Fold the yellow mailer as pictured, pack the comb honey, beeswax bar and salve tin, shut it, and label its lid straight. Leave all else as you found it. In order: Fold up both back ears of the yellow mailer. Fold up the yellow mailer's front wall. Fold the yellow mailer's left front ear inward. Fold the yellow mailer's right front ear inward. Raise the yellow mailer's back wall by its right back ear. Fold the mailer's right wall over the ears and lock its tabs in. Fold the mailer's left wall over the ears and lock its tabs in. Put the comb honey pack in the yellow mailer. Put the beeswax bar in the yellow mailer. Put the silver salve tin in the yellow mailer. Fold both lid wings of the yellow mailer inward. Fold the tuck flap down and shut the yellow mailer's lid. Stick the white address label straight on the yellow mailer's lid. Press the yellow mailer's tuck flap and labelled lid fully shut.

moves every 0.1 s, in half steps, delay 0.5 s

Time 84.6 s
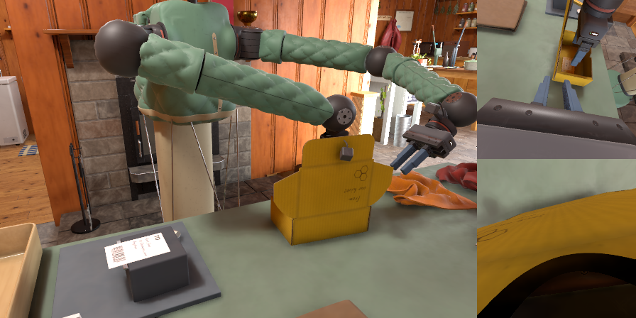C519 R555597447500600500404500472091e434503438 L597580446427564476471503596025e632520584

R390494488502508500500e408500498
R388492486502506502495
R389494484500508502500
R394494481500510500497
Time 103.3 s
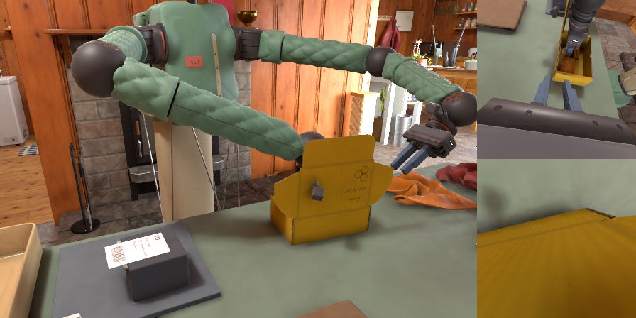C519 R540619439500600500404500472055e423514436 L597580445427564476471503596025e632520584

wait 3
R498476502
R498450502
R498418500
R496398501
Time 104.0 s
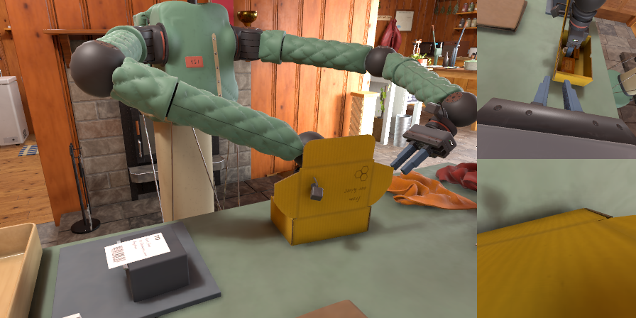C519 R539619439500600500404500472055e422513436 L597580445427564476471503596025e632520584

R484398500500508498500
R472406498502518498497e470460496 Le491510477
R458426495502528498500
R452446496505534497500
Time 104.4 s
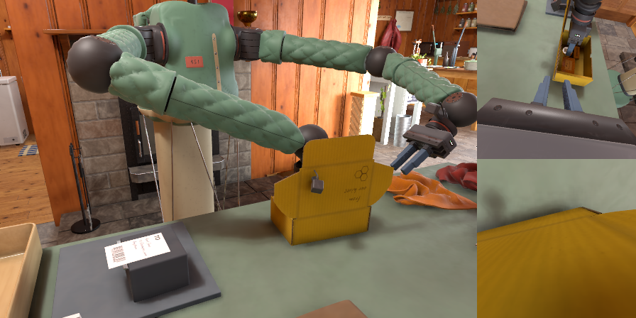C519 R539612439500600500404500472055e421511435 L597580445427564476471503596025e632520584

R448454495505538497496
R448454493505540497492
R450454495505538497500
R447456497505536497496
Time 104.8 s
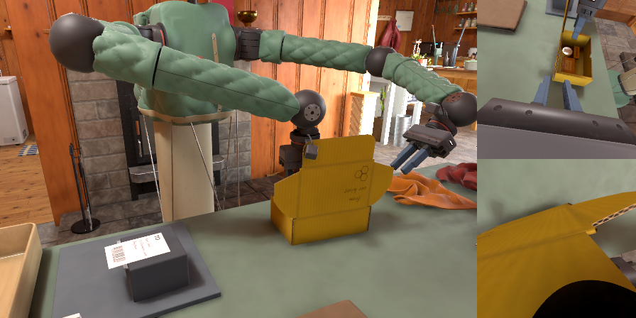C519 R535592439501600501402501480054e414501434 L597579445427564476471503596025e632520584

R446454494505538497500e448484503
R448454495505538497495
R448452495502538498500
R450458495502536498496
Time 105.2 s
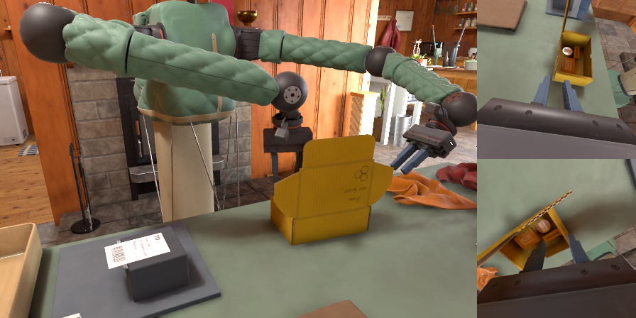C519 R525583438504600503400504508044e402496434 L597580445427564476471503596025e632520584

R457460493505538497500
R468466489505538497497
R485474486505536497500
R500482484505536497500
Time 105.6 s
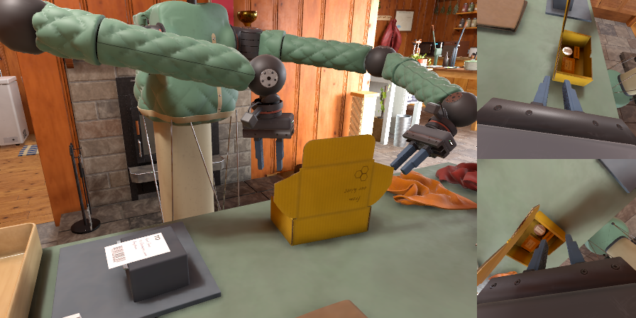C519 R515573437507600504406505535035e388491435 L597579445427564476471503596025e632520584

R516492481505538497500e521500496
R527500479503538497500
R536502477503538497500
R536502477503536497500
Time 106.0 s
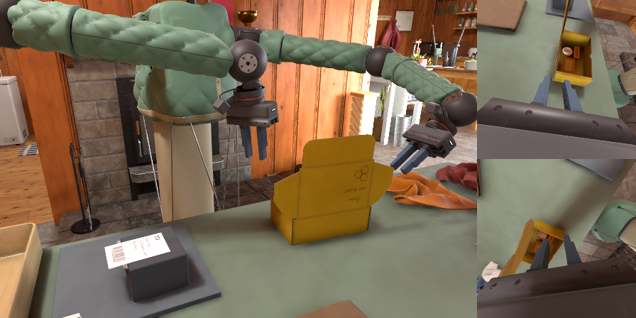C519 R507566435510599504419506559028e377489436 L597579445427564476471503596025e632520584

R536502475503536497500
R534502477503536497500
R529502480503532497500
R524502485502526498500
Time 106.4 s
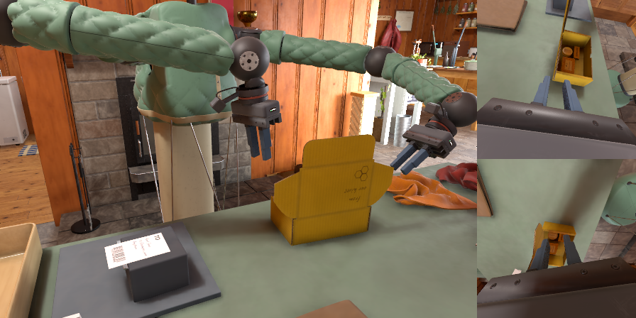C519 R511565430514599504439505579028e378488436 L597580445427564476471503596025e632520584

R512500490502516498500
hold
hold
R498498502498500500500
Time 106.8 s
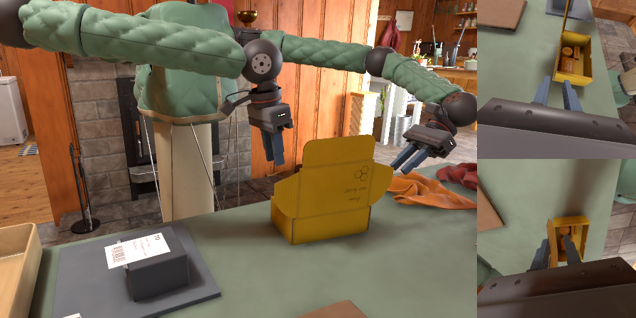C519 R519566425517599503461504592028e384489435 L597580445427564476471503596025e632520584

hold
hold
R503510495506498501500 L487506493506500501500
R506526489511496505500 L474516486510498502500
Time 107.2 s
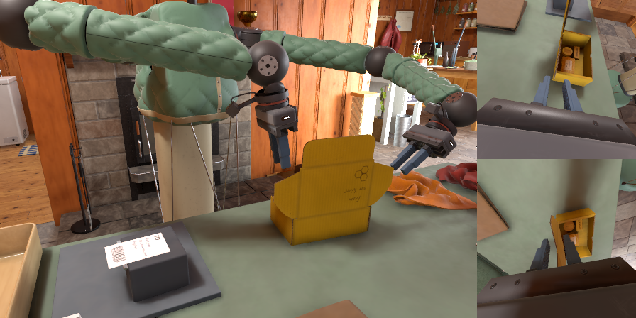C519 R521567423518598503470503595028e387489435 L597580445427564476471503596025e632520584

R508542492e540530494 L465526484
R506546499e534530495 L464528488
R505544507500500500500e529528496 L461526491500500500500
R503534507 L467520493
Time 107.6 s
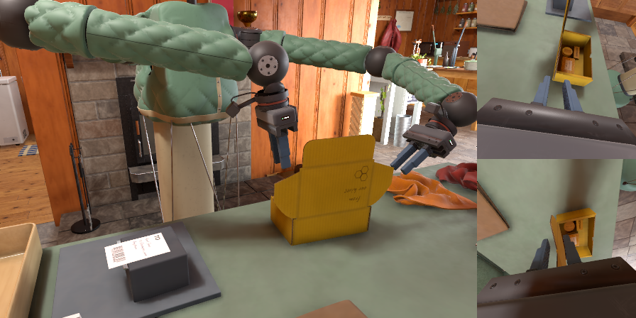C519 R522567423518598502470503595028e387489435 L597580445427564476471502596025e632520584

R501520504 L480512498
hold
hold
R498498502500500500472 L500496502500500500474
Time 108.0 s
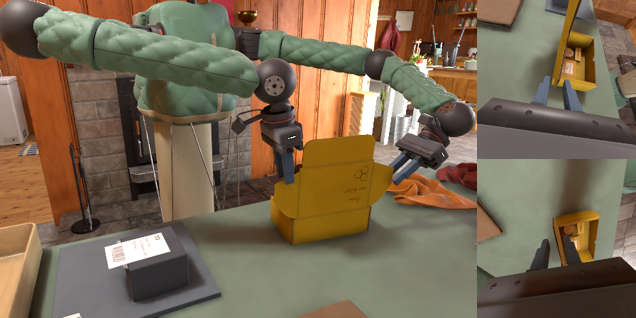C519 R524576422515599508469498595028e391493434 L590586442426564479471498596025e630522580

hold
hold
hold
hold
hold
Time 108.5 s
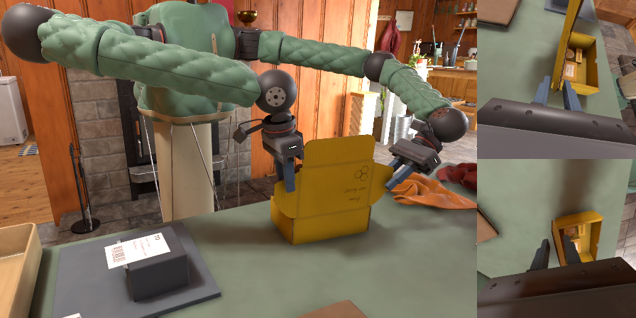C519 R524580422516598507469498595028e393496434 L587588441426564479470498596025e629524578

hold
L496496501
L494494501
hold
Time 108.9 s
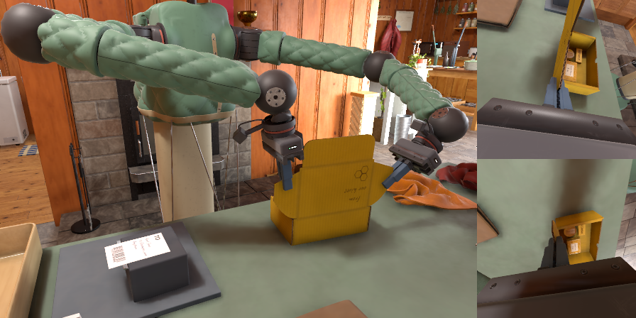C519 R524580422516598507469498595002e393496434 L587588441426564479470498596002e629524578

R500496502
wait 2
R499496504500508500500 L493496505500490500500
R498496508500520500500 L492494507500480500500e504500509
R499496512500528500500 L490494510500472500500e509494523
R499496512500534500500 L490494510500468498500
R499496514500536500500 L489494512498466500500
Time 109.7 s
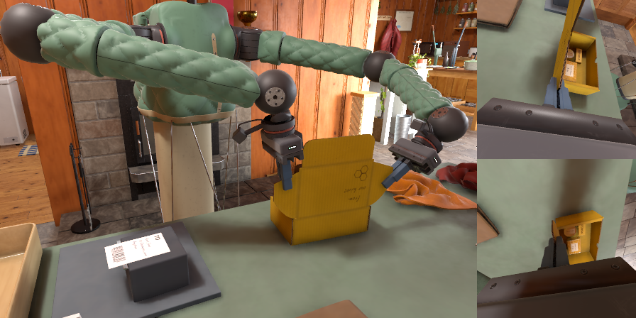C519 R524580422516598508469498595002e392496434 L587588441427564479470498596002e629524578

R499496512498538500500 L490494510498464500500
R502496511500536500500 L488496508500464500500
R502496511500538500500 L488496508500464498500e506474510
R502498511500538500500 L486498507500464498500e505466505
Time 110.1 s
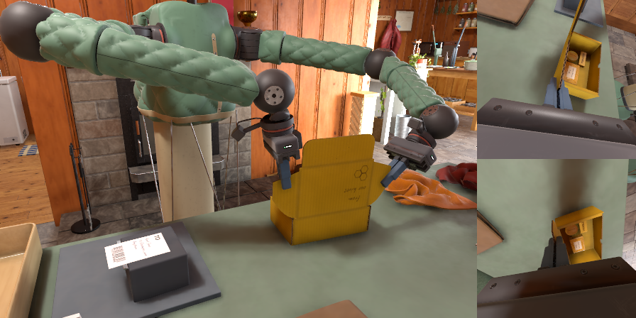C519 R524580423516599505483498599002e392495434 L586588443431565468456498590002e631522583

R504496511500538500500 L486496507500464498500e503456497
R503496513500536500500e527496500 L486496507500466498500e498448489
R503496513500536500500 L486496507500466498500e497434477
R502498511500532500500e521502498 L487496505500470498500e491434467
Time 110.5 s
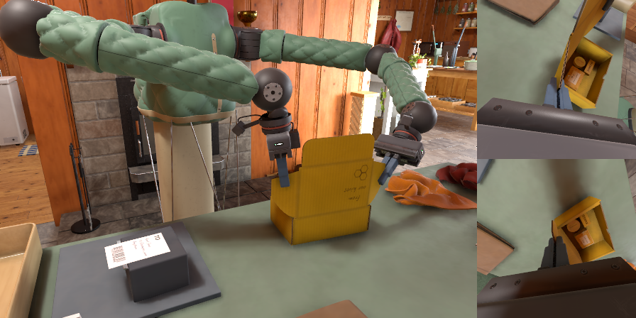C519 R524580425517599500510498600002e391493434 L585588445442565451435498576002e635519593

R503498507498526500500e523506499 L487496503500476498500e487440458
R503498505498522500500 L485498503500480498500e483444455
R503496505500520500500 L485498505502482500500e487462466
R501496506500518500500 L489496506502484498500e491490476
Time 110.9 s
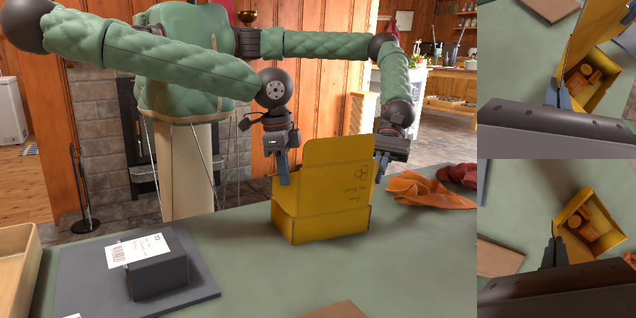C519 R524580427516599496536498593002e393491434 L583588446457565437417499556002e637508596

R503496507498516500500 L487498505500484500500e497520485
R503498507498516500500 L487502505498486500500e503544497
R503496507498518500500 L487500505498484500500e507564508
R504498509498526500500e515508499 L485500505500476500500e504584509
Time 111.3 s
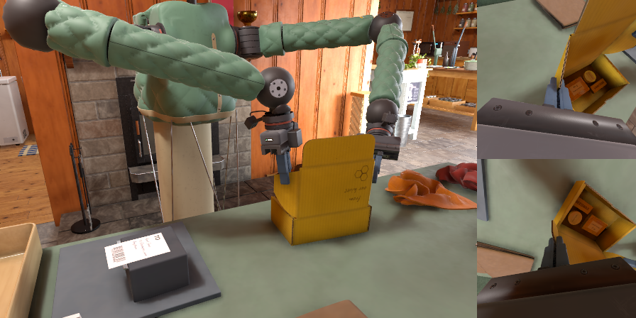C519 R525580428514599492553499585002e395490434 L582588447469565430408499540002e635490591

R504496509498534500500e527504500 L485498505498468500500e501588506
R506498510496536499500e531502499 L483500502498466500500e497578493
R507496508497536497500e527500500 L484496500498466500500
R505498507498538498500 L484500500498466500500
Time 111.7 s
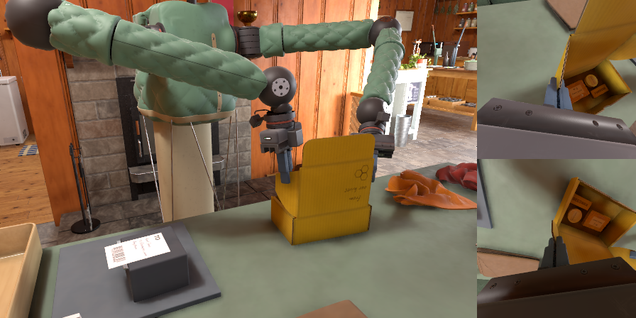C519 R525580429513599490563499578002e396489434 L581588447478565427404500529002e635494593

R507498508497538497500 L484498500498466500500
R506498510495536497500 L485498501496466499500
R506500511491534496500 L485500503492466498500
R503502513487532493500 L485502505486468497500e482550469
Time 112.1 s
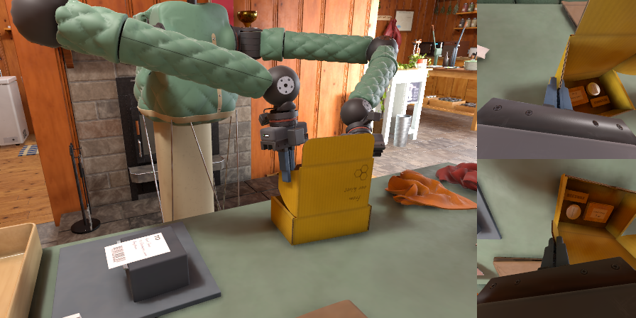C519 R527580431510599486579500561002e399488434 L578588448496564423400500506002e637511597

R500504516481528492500 L484506507480472496500e483554476
R497506522474518488500 L488508510475482494500e485558493
R492512525468510487500 L491512514469490491500e488566510
R492512525466504488500 L492512517466496488500e488566518
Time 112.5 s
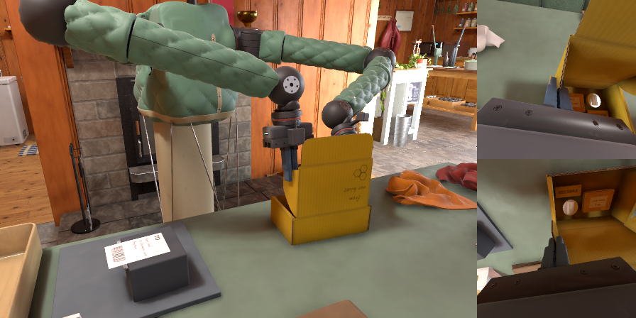C519 R528580432507598482592500538002e403487435 L576588448515562423402500481002e635522594

R491516525464502488500 L493514515466498488500e487566520
R491516523466500488500 L495514511466500488500e486562519
R491518521466500488500 L495516511466500488500e484560517
R494514517472500490500 L495512511472500490500
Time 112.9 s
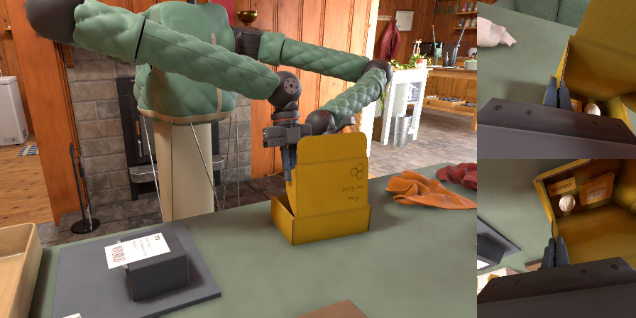C519 R528582436509594466598499522002e406486435 L574590450531549418407498464002e632532592

R495512515479500491500 L494512509477500493500
R496504509489500495500
hold
R498496500
